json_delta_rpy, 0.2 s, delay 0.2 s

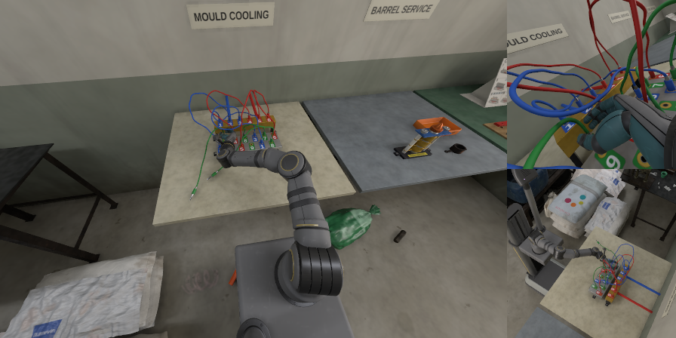R 718 195 114, 84 50 -22, 51 -86 0, 18, tips 13 24 104, 19 54 105, 5 55 105. Base. Head -9 52. Camera 13 146 677, 62 -9 -78, -15 -99 0

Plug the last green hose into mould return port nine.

{"arm": {"grip": 0.06, "thumb": {"thumb_x": 0.1, "thumb_y": 2.0, "thumb_z": 0.0}, "index": {"index_x": -0.2, "index_y": -4.4, "index_z": 0.1}, "middle": {"middle_x": 0.0, "middle_y": -3.2, "middle_z": 0.1}}}
